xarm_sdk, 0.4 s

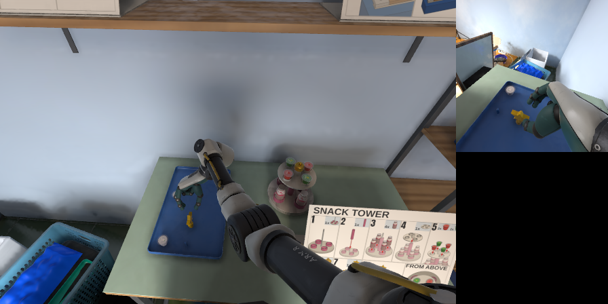R 532 -52 105, -38 18 -91, 43 90 0, 31, tips 15 24 124, 24 70 126, 7 70 125, -10 40 66, -22 39 59. Base. Head -20 43. Camera 83 -31 781, 68 -25 -69, -34 -94 0
arm.set_servo_cartesian([531.5, -51.8, 105.0, 179.9, -24.8, 154.8])
arm.set_gripper_position(278)
arm.move_thumb(15.2, 23.8, 124.0)
arm.move_index(23.6, 70.4, 125.9)
arm.move_middle(6.6, 70.1, 124.8)
arm.move_ring(-10.1, 40.5, 66.1)
arm.move_little(-21.7, 39.1, 59.4)
base.move(0.0, 0.0, 0.0)
head.move(-20.2, 43.1)

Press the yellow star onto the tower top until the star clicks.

arm.set_servo_cartesian([514.3, -44.6, 61.0, 179.9, -24.9, 154.7])
arm.move_thumb(15.3, 23.6, 124.0)
arm.move_index(23.5, 70.3, 125.9)
arm.move_middle(6.6, 70.3, 124.0)
arm.move_little(-21.5, 39.1, 59.2)
